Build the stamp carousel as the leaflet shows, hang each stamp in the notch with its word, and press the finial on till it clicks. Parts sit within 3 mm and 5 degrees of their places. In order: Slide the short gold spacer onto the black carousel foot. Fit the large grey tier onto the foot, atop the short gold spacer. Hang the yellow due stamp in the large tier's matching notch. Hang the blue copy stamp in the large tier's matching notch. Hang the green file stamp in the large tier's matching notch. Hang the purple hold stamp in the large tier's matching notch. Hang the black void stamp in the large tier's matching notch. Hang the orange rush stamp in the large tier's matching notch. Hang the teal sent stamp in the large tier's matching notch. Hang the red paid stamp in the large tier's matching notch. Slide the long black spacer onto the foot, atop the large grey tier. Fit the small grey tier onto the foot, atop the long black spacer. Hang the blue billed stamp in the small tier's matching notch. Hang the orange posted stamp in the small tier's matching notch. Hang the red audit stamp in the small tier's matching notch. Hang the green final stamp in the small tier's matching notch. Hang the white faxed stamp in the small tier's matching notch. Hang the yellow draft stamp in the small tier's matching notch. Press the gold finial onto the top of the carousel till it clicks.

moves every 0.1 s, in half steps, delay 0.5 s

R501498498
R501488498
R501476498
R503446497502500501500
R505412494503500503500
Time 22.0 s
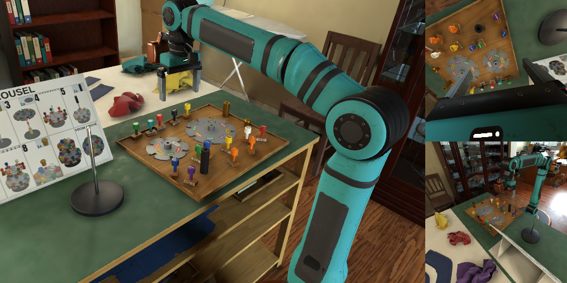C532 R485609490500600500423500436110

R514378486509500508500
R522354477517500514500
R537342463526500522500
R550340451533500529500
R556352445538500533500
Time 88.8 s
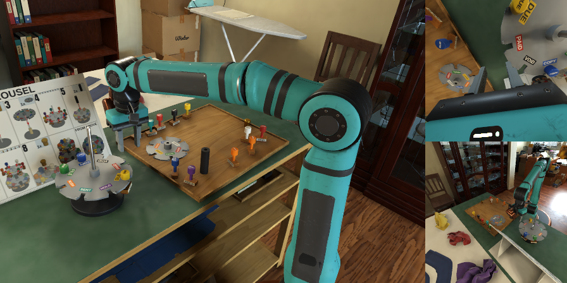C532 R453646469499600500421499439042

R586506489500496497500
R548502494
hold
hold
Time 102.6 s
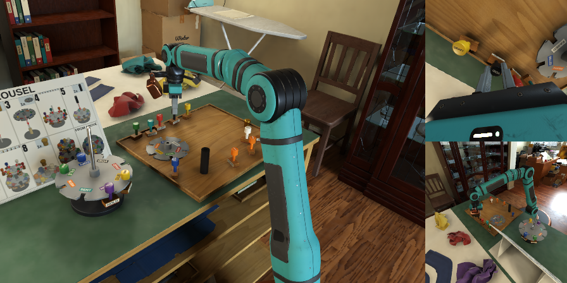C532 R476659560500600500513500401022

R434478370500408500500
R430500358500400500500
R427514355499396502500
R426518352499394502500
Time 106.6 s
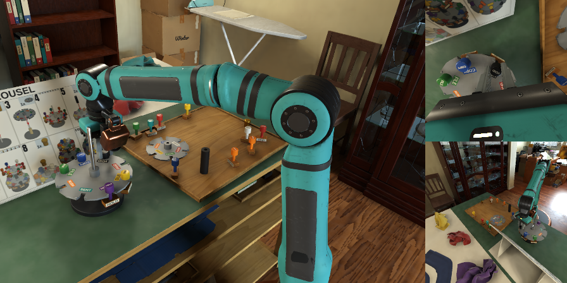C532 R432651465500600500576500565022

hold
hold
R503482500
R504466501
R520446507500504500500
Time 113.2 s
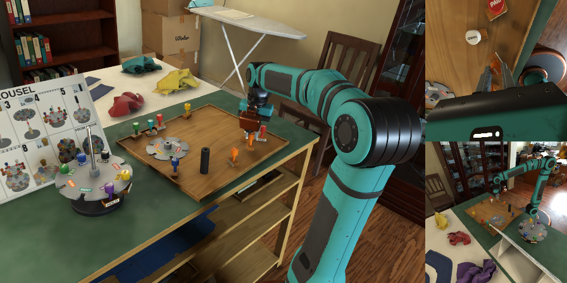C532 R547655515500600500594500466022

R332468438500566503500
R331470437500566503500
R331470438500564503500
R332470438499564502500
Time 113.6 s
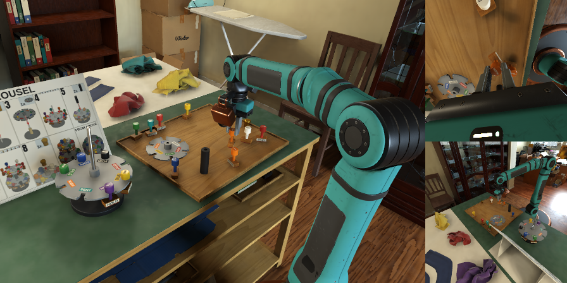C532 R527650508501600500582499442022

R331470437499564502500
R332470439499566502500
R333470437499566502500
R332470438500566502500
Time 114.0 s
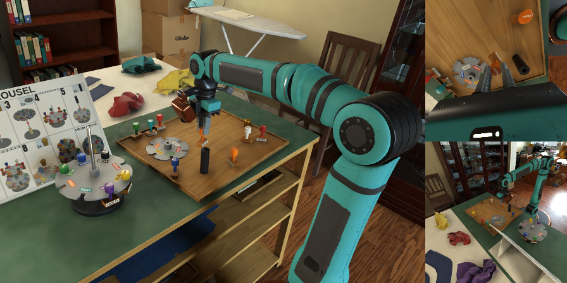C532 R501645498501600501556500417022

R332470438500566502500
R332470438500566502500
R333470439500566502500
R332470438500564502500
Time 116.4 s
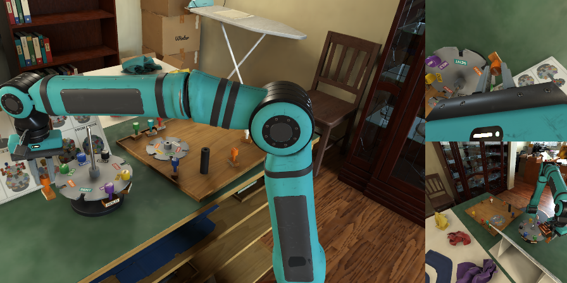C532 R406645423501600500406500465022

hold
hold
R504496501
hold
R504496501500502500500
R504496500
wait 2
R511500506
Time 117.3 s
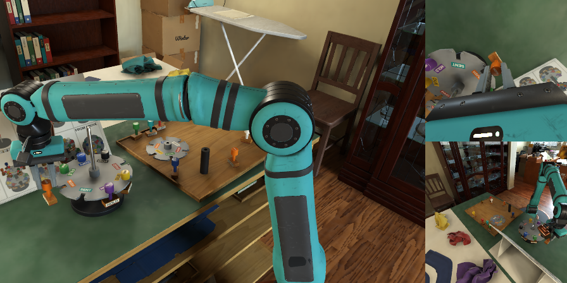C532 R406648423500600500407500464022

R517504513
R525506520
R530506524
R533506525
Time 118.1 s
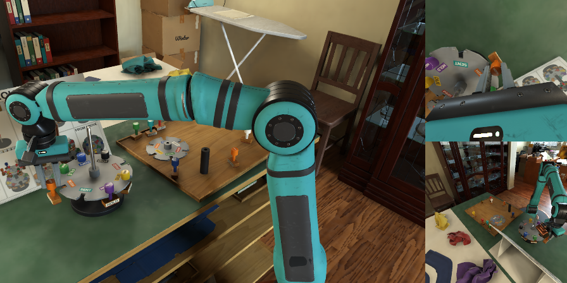C532 R409648425500600500406500465022

R506502502
hold
hold
R502498501501500503520
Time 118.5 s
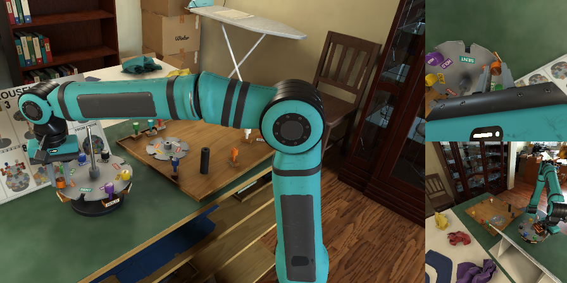C532 R413650429500600500406500465022

hold
hold
R503496499500500500500
hold
hold
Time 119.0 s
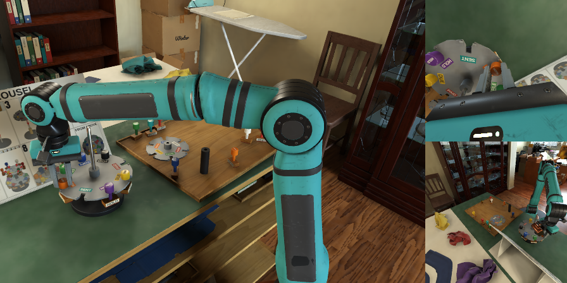C532 R414651429500600500406500465022

hold
R503482499
R502466501
R495444502500502500500
R483432506500504500500
R461442518500508500500
R445464535500514500500
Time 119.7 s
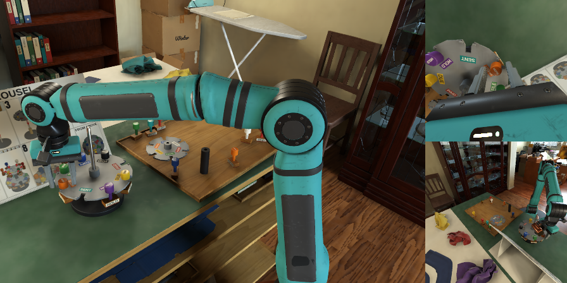C532 R414651429500600500406500465042

R443486571500520500500
R456500608500526500500
R490502639500530500500
R524502655500532500500
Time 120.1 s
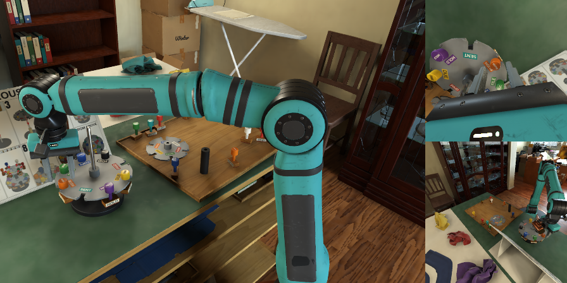C532 R413644430500600500406500466042

R556502657500532500500
R577502655502532502500
R590502652502532502500
R596502650502530500500
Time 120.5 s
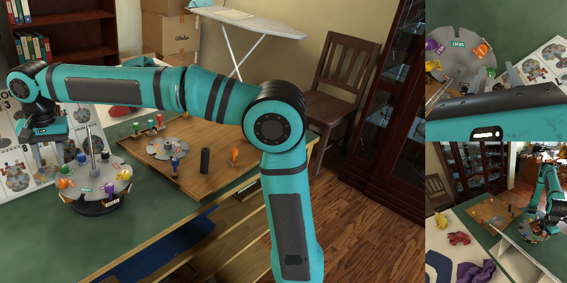C532 R404641438500600500403500475042

R598502650502530500500
R599504648502530498500
R598504648502532500500
R599504648500532500500
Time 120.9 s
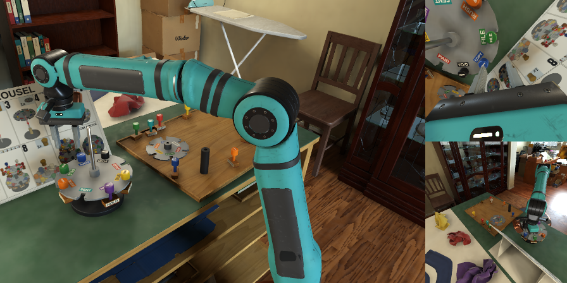C532 R409641462500600499400500492042

R600504649500532500500
R599504649500530500500
R598504648502530498500
R596506644501530498500
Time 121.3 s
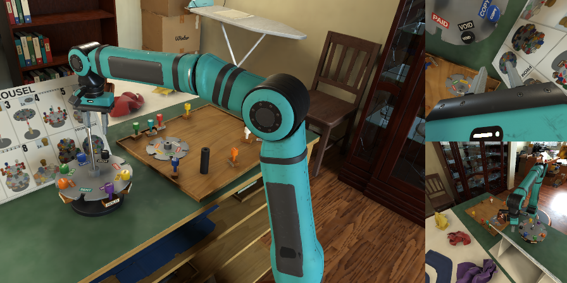C532 R424642486499600500400499508042

R587514626501526498500
R571522604502522499500
R549532569502514499500
R527536538
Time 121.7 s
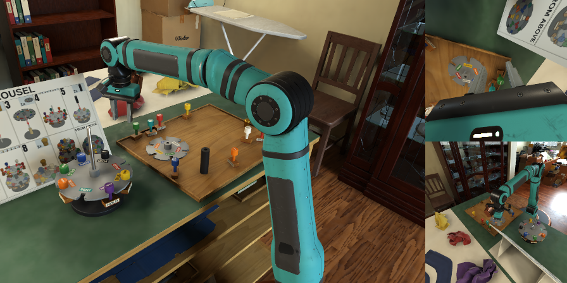C532 R439643509499600499403499525042

R513528514
hold
hold
hold
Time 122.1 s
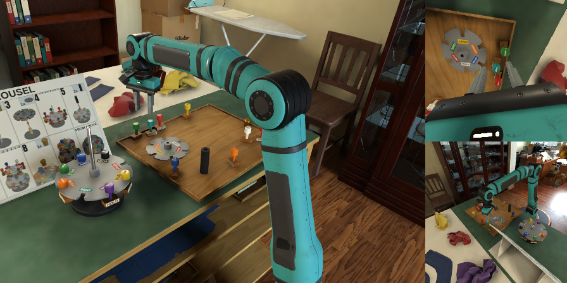C532 R452645530500600499408500539042

hold
hold
hold
R499498498
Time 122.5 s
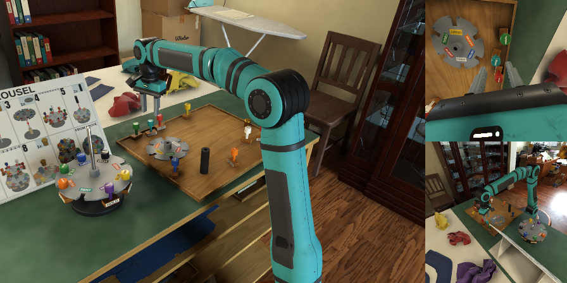C532 R455650535500600500409500542042

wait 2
R501508497
R501518497
R501536497
R502548499
R502548499
R502540499
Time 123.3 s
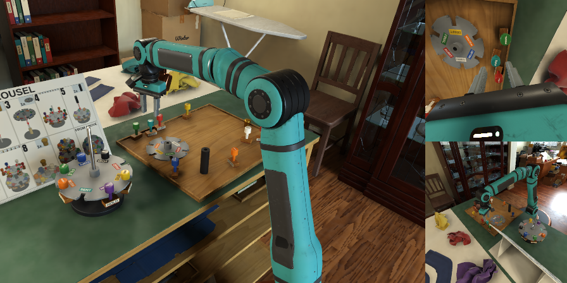C532 R455650535500600500409500542042

R501526497
R501514497
hold
hold
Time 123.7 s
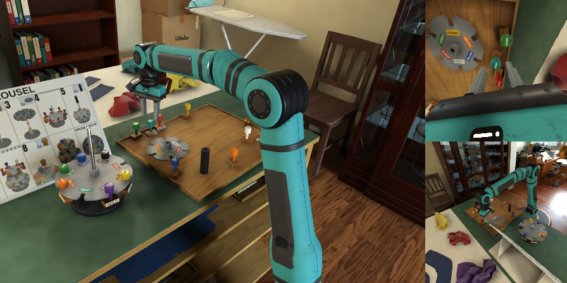C532 R455655535500600500409500542042

hold
R502498499500500500460
R502498499500500500460
R502498499500500500468
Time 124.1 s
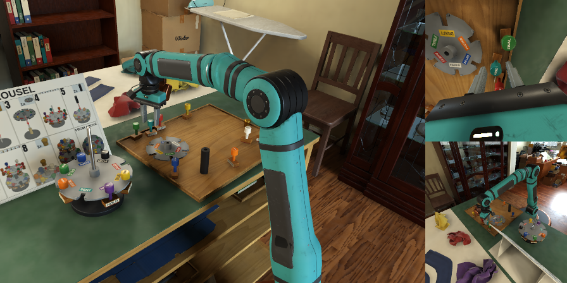C532 R455661535500600500409500542042

hold
hold
hold
R502484499
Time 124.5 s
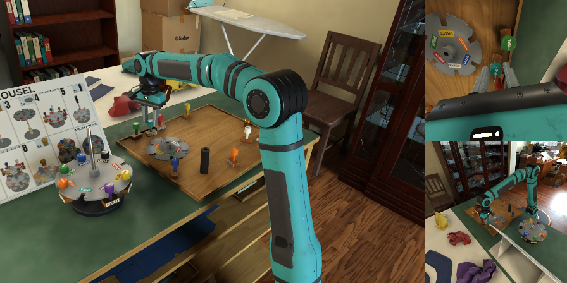C532 R455661535500600500409500542023

R501468497
R501440484500504500500
R501420464500506500500
R503418426500512500500
R504428389500516500500
R507446358500520500500
R507456340500522500500
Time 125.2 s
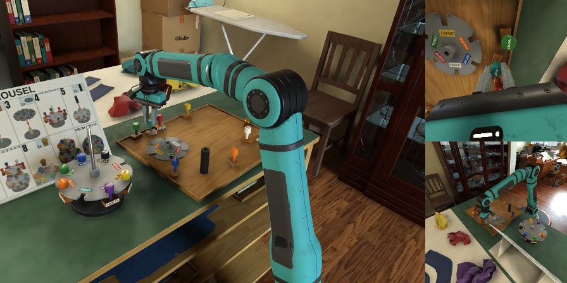C532 R455660535500600500409500542022

R508464332500524500500
R508466329500524500500
R508466330498524501500
R506466329498524501500
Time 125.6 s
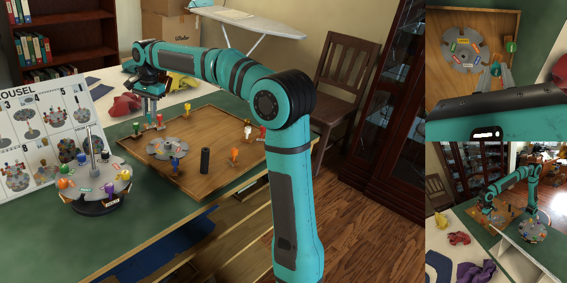C532 R455648526500600500412500547022

R506466330498526501500
R508466329497526500500
R508466329497526500500
R507466329497524500500
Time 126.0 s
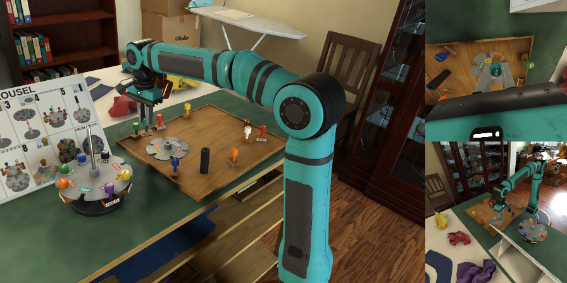C532 R456642501500600501418500558022

R504466329497524500500
R498466329499524501500
R483464334499526502500
R463464339498526499500
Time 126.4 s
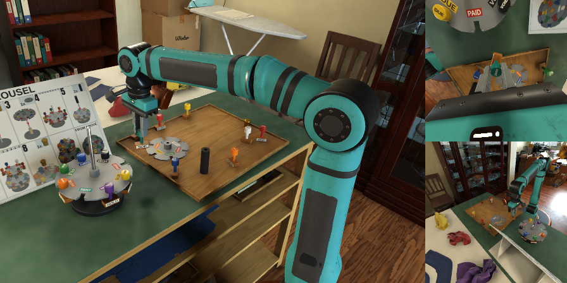C532 R457637475500600501427499568022

R432466354498526499500
R404468372497524500500
R384474396497524501500
R380486421497522501500
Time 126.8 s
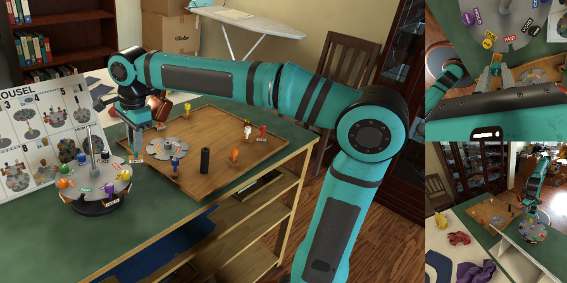C532 R457632448500600501437499578022

R392522442497518501500
R413560460499514502500
R443596475
R468612488
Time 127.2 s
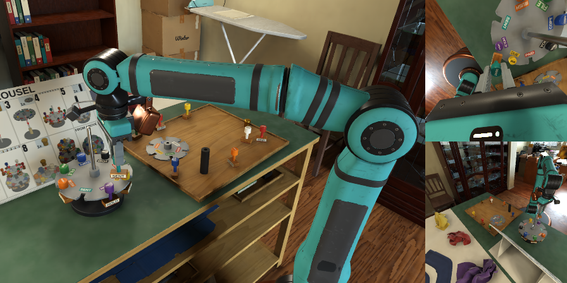C532 R449627425500600501449499586022

R488600497
R498574499
R501540498
R503518499
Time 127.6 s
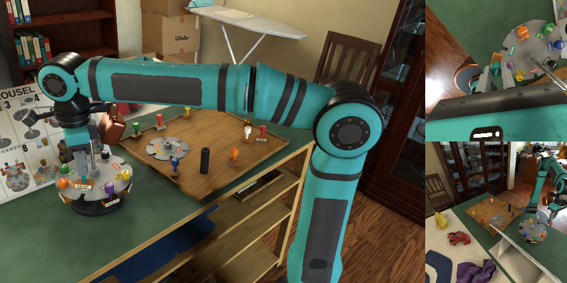C532 R432629414501600500458500591022

hold
hold
hold
hold
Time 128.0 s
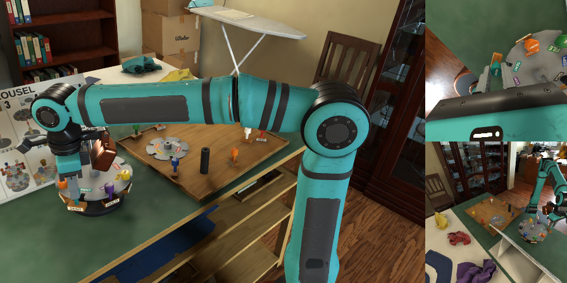C532 R428645412500600500460500592022

hold
hold
R504498502
hold
hold
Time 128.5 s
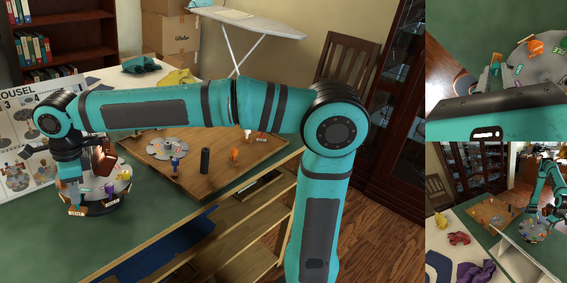C532 R428647412500600500460500592022

R502500510
R503504519
R504508530
R505508537
R506506540
R505504537
R504506530
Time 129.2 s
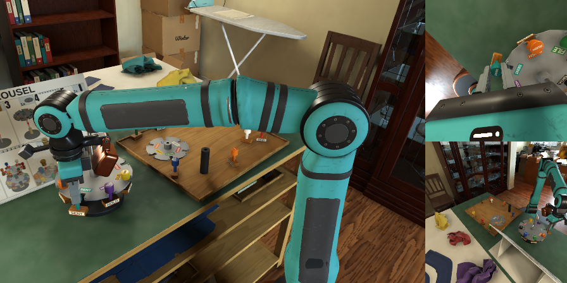C532 R428648413500600500460500591022

R504508521
R504508511
hold
hold
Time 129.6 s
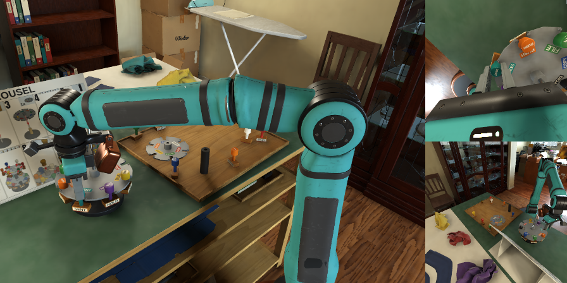C532 R428649418500600500460500591022

hold
R502496501500500500520
hold
hold
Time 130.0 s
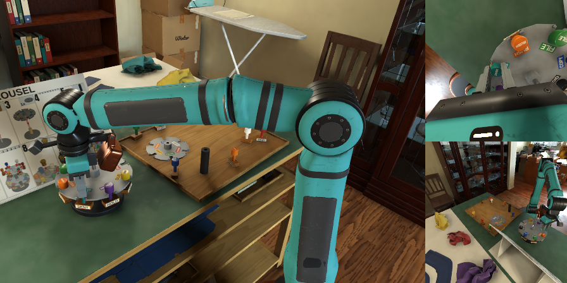C532 R428651422500600500460500591022

hold
R503498499
hold
hold
R503482499
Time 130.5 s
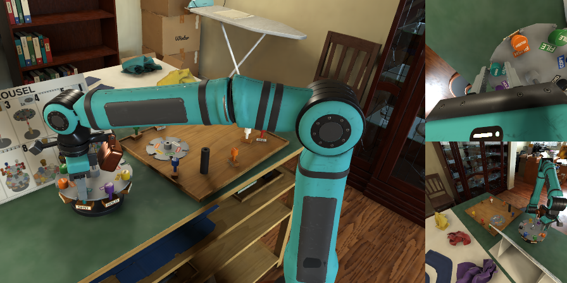C532 R428651422500600500460500591042

R503462499
R505426502
R512396507
R533382525500502500500
R556388547500504500500
R588422574500506500500
R612458594500508500500
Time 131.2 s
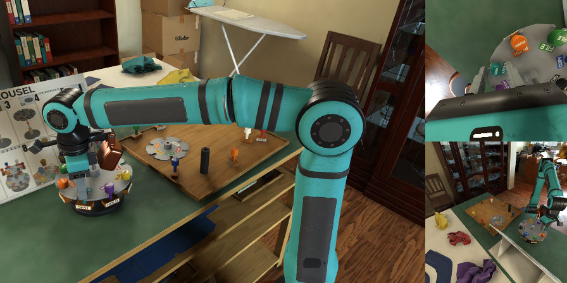C532 R428649422500600500460500591042

R629492607500508500500
R635510614500508500500
R637520615500508500500
R638524615501510498500
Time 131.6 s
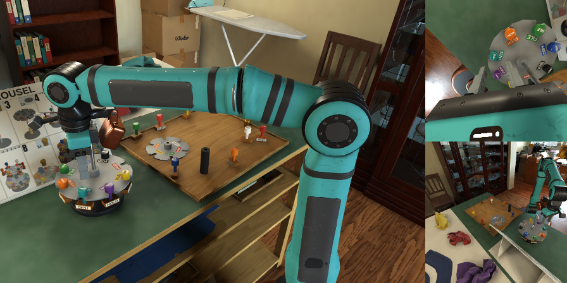C532 R432633425500600500460500592042

R638524616503510499500
R639524616503510499500
R639526617503510499500
R640526618503510499500
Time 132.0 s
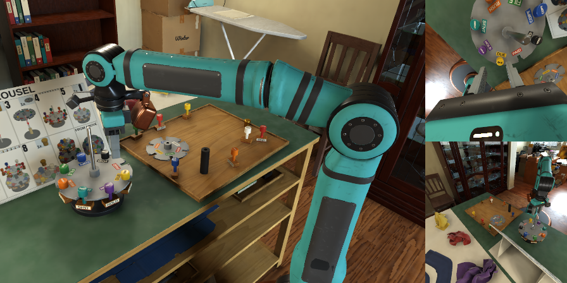C532 R450629440499600499464500593042

R639526617503510499500
R638524617502510499500
R637524616502508499500
R638526616501508498500
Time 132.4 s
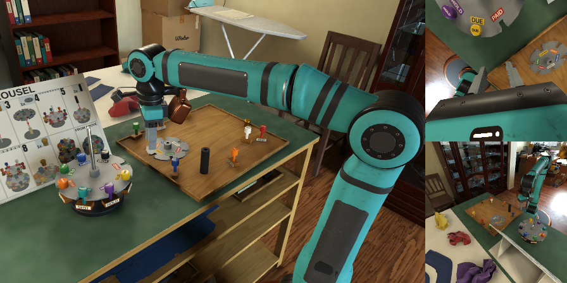C532 R470633458499600499469501595042

R637526616500508498500
R638526617502510499500
R639526617502510499500
R638526617503510497500
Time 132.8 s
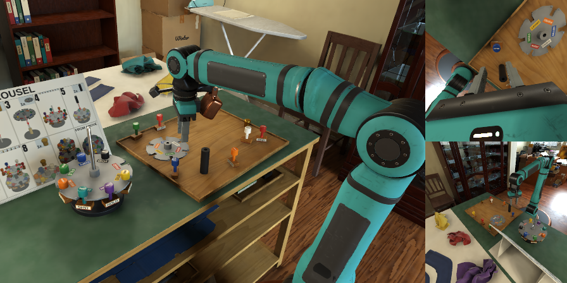C532 R492637477499600499474500597042

R639526617503510496500
R638526617503510496500
R639524617502510498500
R637524614500510498500
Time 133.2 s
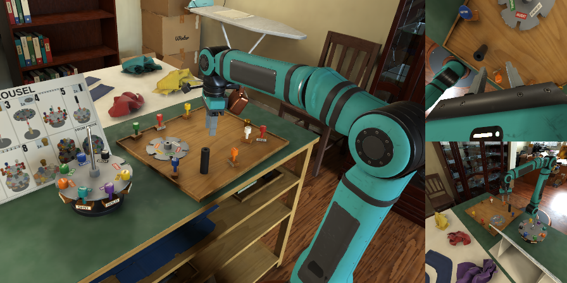C532 R513641495499600499478501598042

R631524609500508498500
R617524599500508498500
R593518578502506498500
R566512556
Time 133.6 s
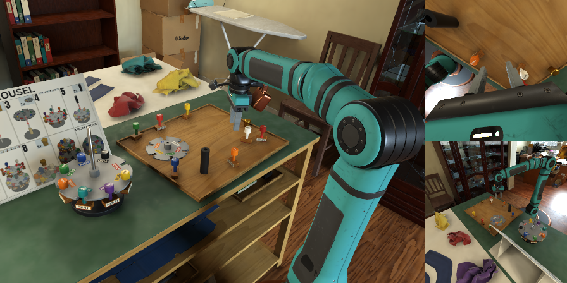C532 R534645513499600499483500599042

R539506530
hold
hold
hold
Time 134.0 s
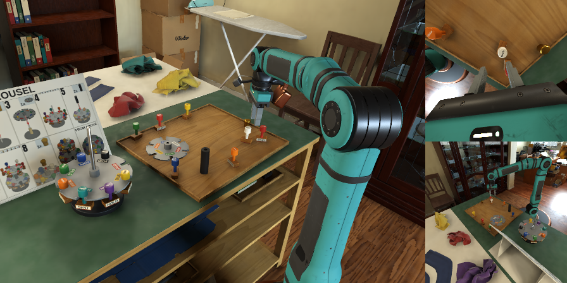C532 R554649531499600499488501599042

hold
hold
hold
R498498498
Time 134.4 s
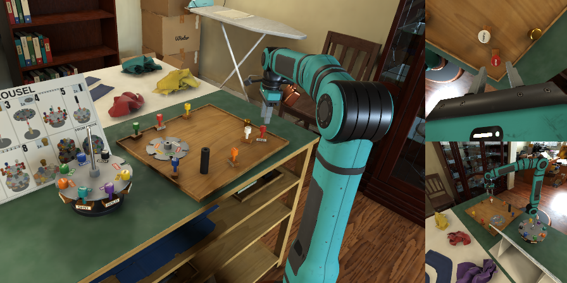C532 R563650538499600500490500599042

R496498496
hold
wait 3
R498506498
R498516496
